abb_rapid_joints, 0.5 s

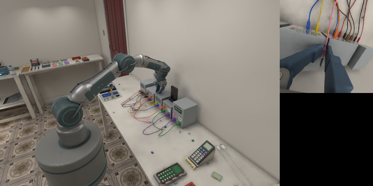R joints -11 60 55 22 61 4, 754 227 135, 2 34 -94, 4 94 34, 10. Torso joints 224. Base. Camera 43 -778 776, 41 78 -47, 87 -49 -5
MoveAbsJ [-11.4,60.4,54.9,21.8,60.9,3.9], vmax, fine, tool0;
g_MoveTo 10.0;
Set_torso [223.9];
Set_base [0.0,0.0,0.0];

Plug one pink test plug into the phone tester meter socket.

MoveAbsJ [-11.7,61.0,53.8,20.3,61.7,5.3], vmax, fine, tool0;
g_MoveTo 13.1;
Set_base [0.0,-0.2,0.0];
